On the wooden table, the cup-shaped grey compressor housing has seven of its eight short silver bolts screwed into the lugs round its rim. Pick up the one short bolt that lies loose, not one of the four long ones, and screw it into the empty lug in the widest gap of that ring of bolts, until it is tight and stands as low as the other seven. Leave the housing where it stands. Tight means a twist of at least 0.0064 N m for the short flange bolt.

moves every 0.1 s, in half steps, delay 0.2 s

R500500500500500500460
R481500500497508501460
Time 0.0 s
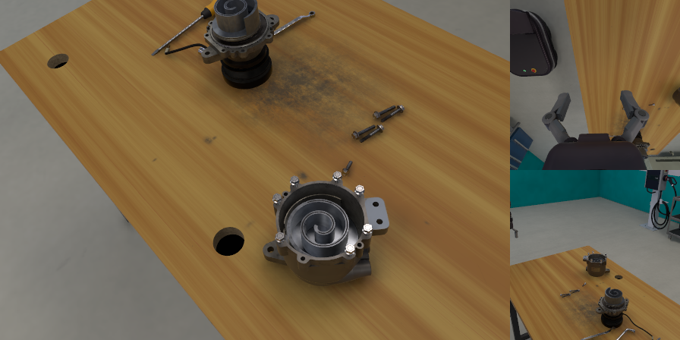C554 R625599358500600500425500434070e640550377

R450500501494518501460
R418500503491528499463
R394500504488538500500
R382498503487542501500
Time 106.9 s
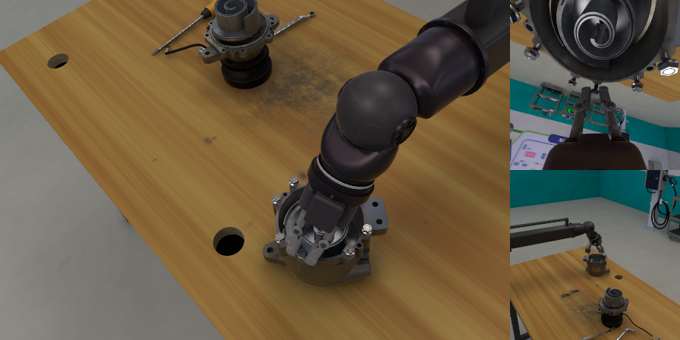C554 R500628314460587470575512435012e539585344

R502498501463582472500
R502498501462582474500
R500500500462580474500
R500500500463580472500
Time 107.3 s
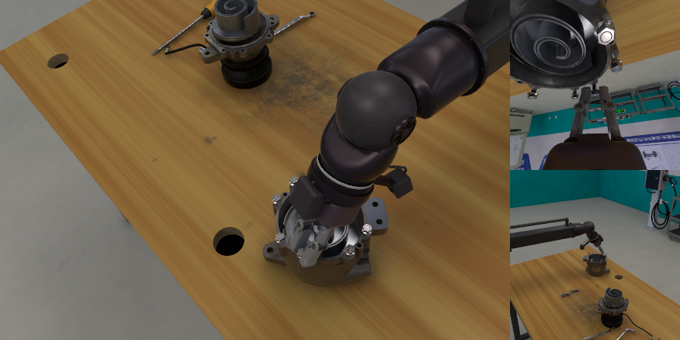C554 R500628314460587471530482406012e539585344

R500500500463580472500
R500498500462580474500
R500498500462582474500
R500500500463582472500
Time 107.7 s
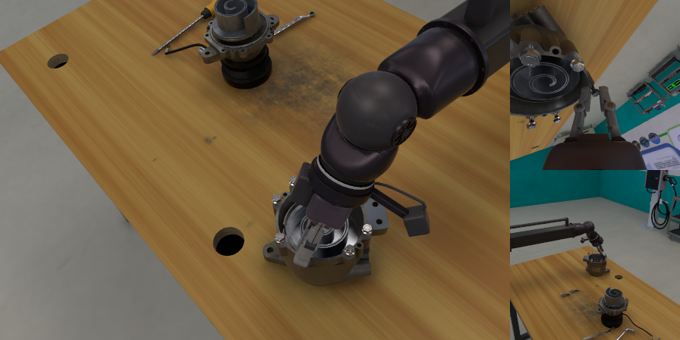C554 R500628314460587470467456416012e539585344

R499500502463580472500
R501500503462580474500
R501500503462582474500
R501500503463582472500
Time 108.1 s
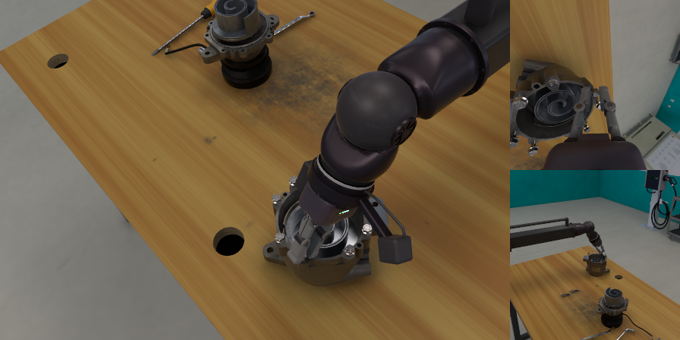C554 R500628314460587470419452466012e539585344

R501500503463580472500
R501500503463580472500
R501498503462582474500
R502498501462582474500
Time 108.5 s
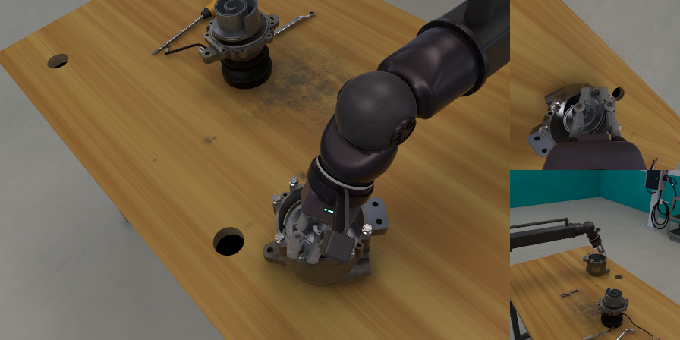C554 R500628314461587470410470532012e539585344

R502498501474556481500
R502500501489524491510
hold
R500500500
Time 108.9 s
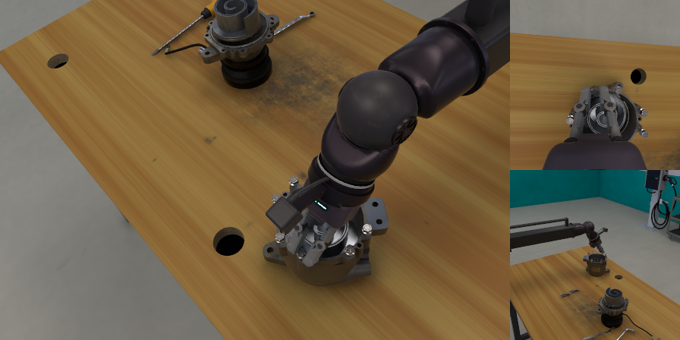C554 R500628314460587470429492570013e539585344

hold
R500500500502498501500
R500500500511474509500
R500500500526442519500
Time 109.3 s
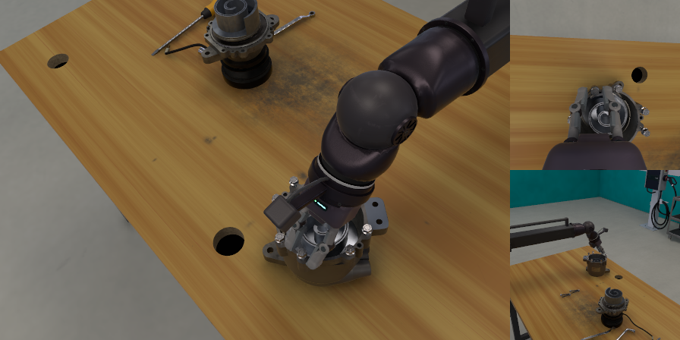C554 R500628314460587471429491570022e539585344

R499500502535422527500
R500500500537418528500
R500500500537418528500
R500500500538418529500
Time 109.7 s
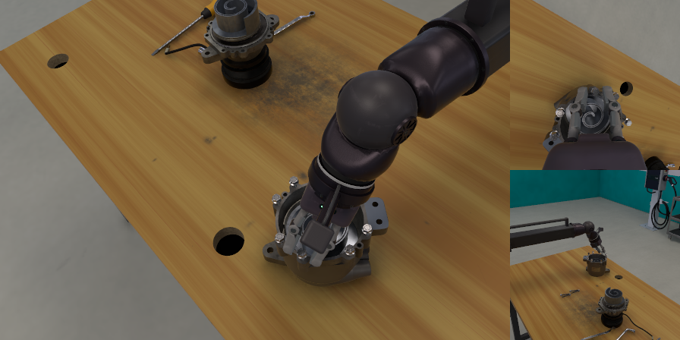C554 R500628314460587470409466521022e539585344

R500500500538418529500
R500500500538416526500
R499500502538416526500
R499500502537418528500
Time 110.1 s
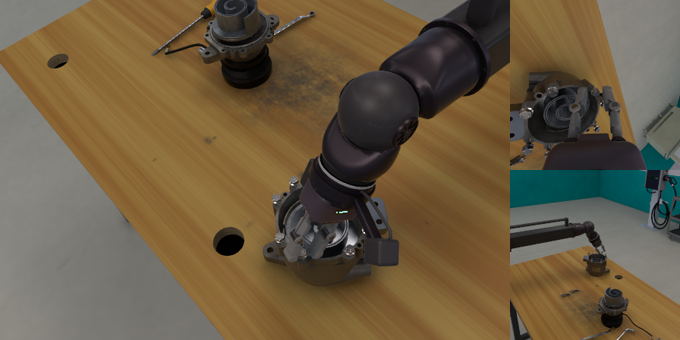C554 R500628314460587470426451454022e539585344

R500498500537418528500
R500500500537418528500
R500500500537418528500
R500500500538418529500
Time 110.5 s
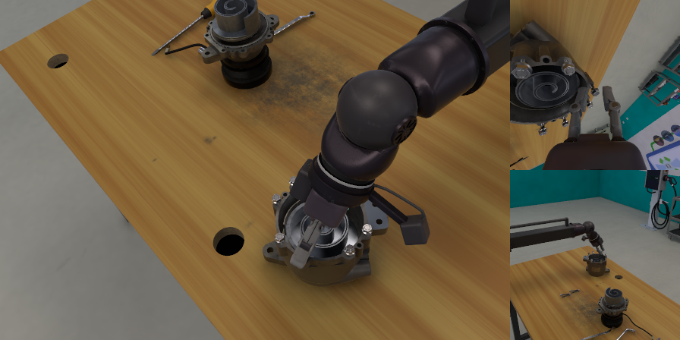C554 R500628314460587470480460410022e539585344

R500500500538418529500
R500500500538418526500
R500500500538418526500
R500500500537418528500
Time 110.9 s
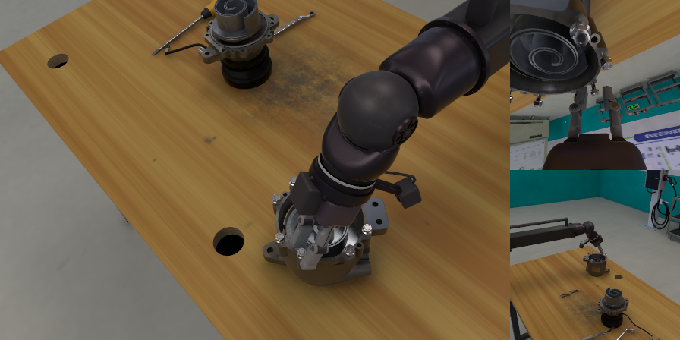C554 R500628314460587470544490411022e539585344

R500500500538416529500
R499500502538418529500
R500500500537418528500
R500500500537418528500
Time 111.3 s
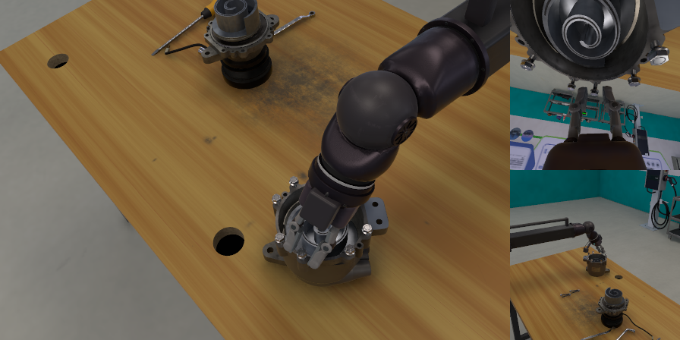C554 R500628314460587471586525456022e539585344

R499500502537418528500
R500500500538418529500
R500500500538416529500
R500500500538418526500
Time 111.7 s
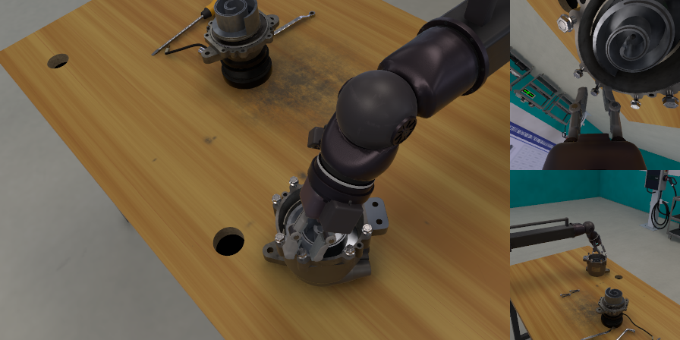C554 R500628314460587470585547523022e539585344

R499500502538418526500
R500500500537418528500
R502498501537418528500
R502500501537418528500
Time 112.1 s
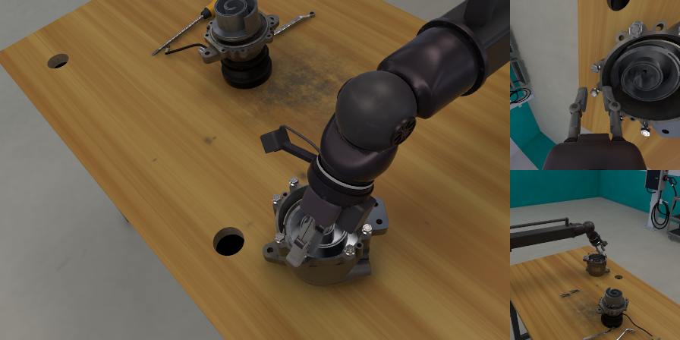C554 R500628314460587470542546578022e539585344

R500500500538416529500
R498500499538418529500
R500500500537418528500
R500500500526442519500
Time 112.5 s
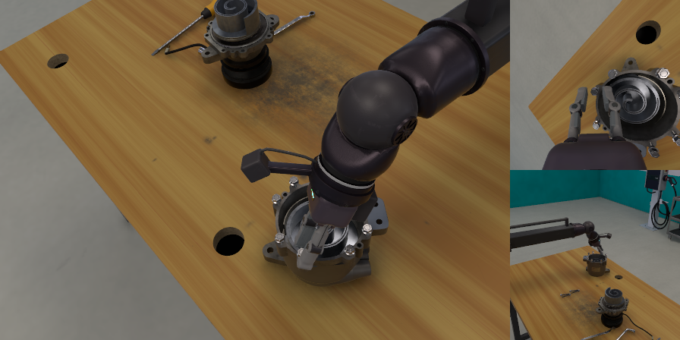C554 R500628314460587471478522595022e539585344

R499500502512476507500
hold
hold
hold
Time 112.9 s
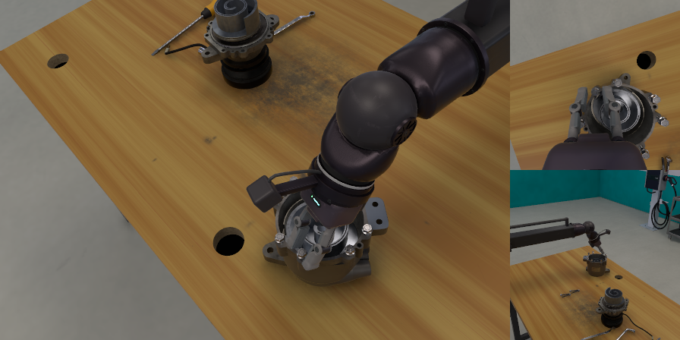C554 R500628314460587471452508587022e539585344

R500502500
R500504500
hold
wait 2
R500500500500500500488
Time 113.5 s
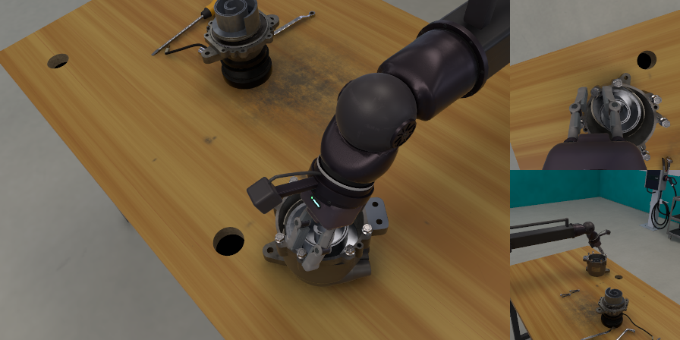C554 R500629314460587471452508588022e539586344

hold
hold
hold
R500500500500500500497
hold
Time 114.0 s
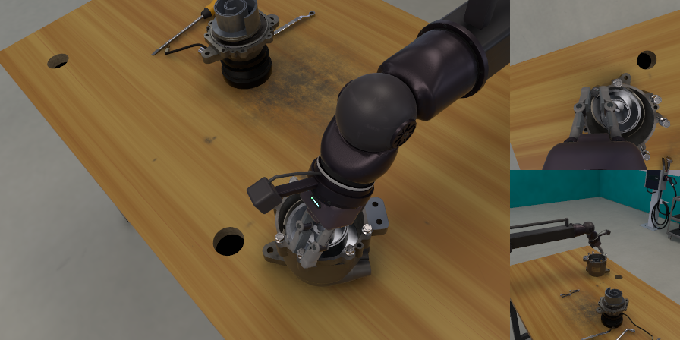C554 R500629314460587471452508588012e539586344

R500500500490518494500
R500500500475550484500
R500500500466574476500
R500500500463580472500
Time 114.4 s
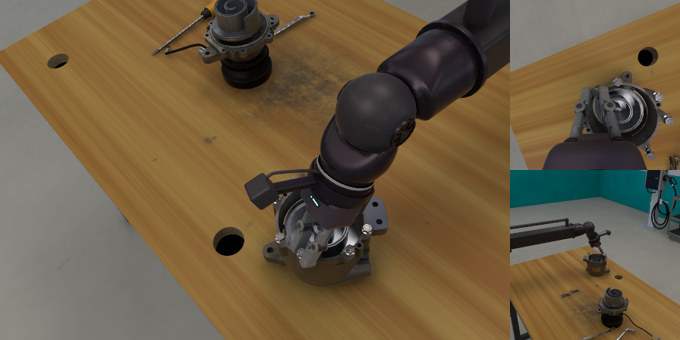C554 R500629314460587470469518593012e539586344

R502500501463582472500
R501500503463582472500
R501498503463582472500
R500500504463580472500
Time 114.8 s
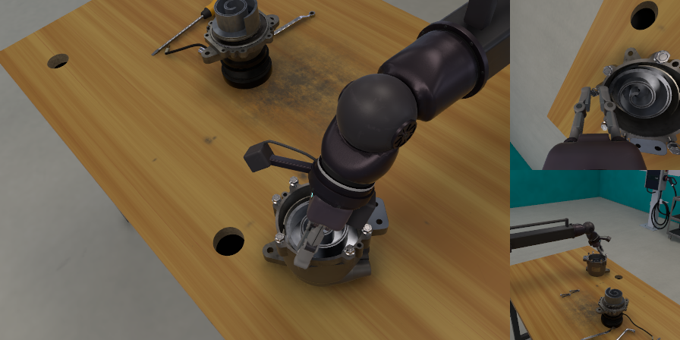C554 R500629313460587470533544584012e539586344

R500500504463580472500
R500500504463582472500
R501500506463582472500
R502500504463582472500
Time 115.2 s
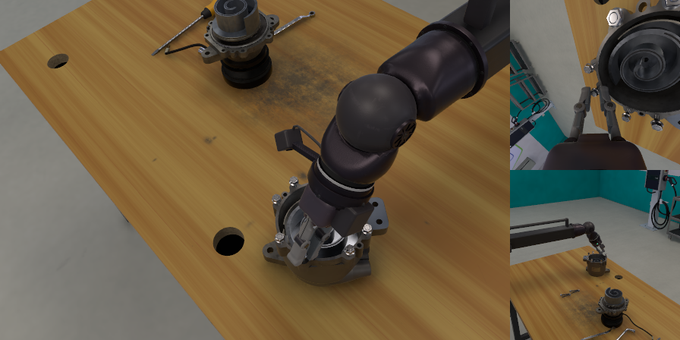C554 R500629313460587470580549534012e539586344

R502500504463580472500
R502500504464580470500
R502500504464582470500
R503500502463582472500
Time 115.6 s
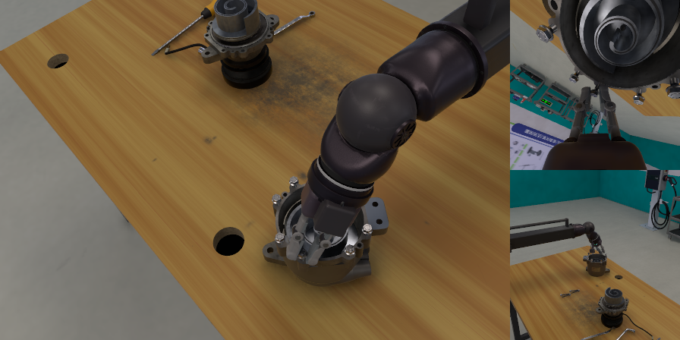C554 R500629313460587470590530468012e539586344

R503498502463580472500
R502498501463580472500
R502500501463582472500
R500500500463582472500
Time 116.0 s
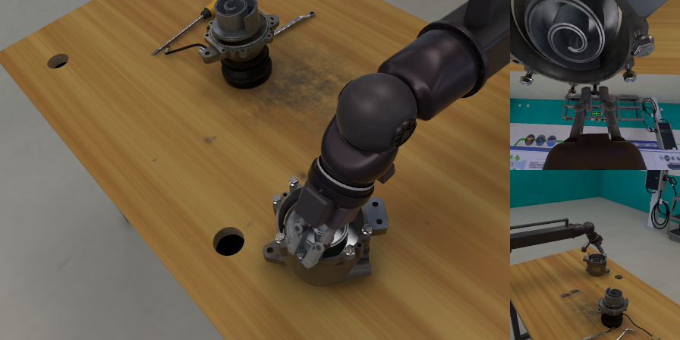C554 R500629314460587470556497417012e539586344

R500500500463580472500
R500500500462580474500
R499500502462582474500
R499500502463582472500
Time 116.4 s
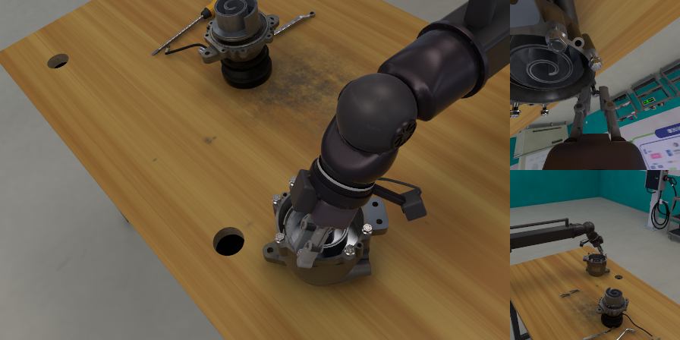C554 R500629314460587471495466406012e539586344

R501498503463580472500
R500498504463580472500
R500500504462582474500
R500500504462582474500
